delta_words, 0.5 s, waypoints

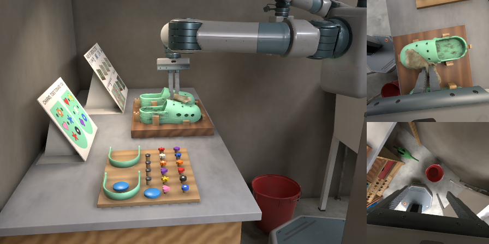R 462 253 1713, 0 100 0, 80 0 60, 128. L -35 397 1370, 3 98 -20, -99 1 -11, 9. Base. Camera 501, 0 34 94, 100 0 0

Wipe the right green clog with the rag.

R up 1 near 1 tipaway 0 L right 65 up 15 near 30 tipaway 9 tipleft 1 close 4 B500500500
